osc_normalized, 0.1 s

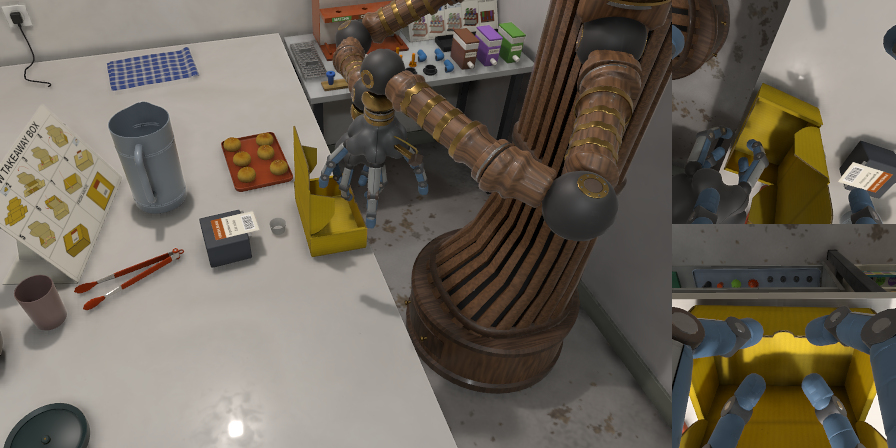R 544 29 866, 9 0 -100, 70 71 6, 55, tips 0 -37 179, 38 0 178, 0 37 179, -38 0 178. L 566 232 1046, 0 -6 -100, 33 94 -5, 195, tips 0 109 179, 110 0 179, 0 -110 179, -110 0 179. Base. Camera 876 1126 1836, -18 -70 -69, -97 25 0

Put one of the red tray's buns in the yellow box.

[0.000, -0.043, 0.001, 0.000, 0.000, 0.000, 0.41, 0.000, -0.011, -0.002, 0.006, 0.000, 0.000, 0.000, 0.000, 0.000, -0.006, 0.000, 0.000, 0.000, 0.000, 0.000, 0.000, 0.000, 0.000, -1.00, 0.000, 0.000, 0.000, 0.000, 0.000, 0.000, 0.000, 0.000, 0.000, 0.000, 0.000, 0.000, 0.000, 0.000, 0.000]
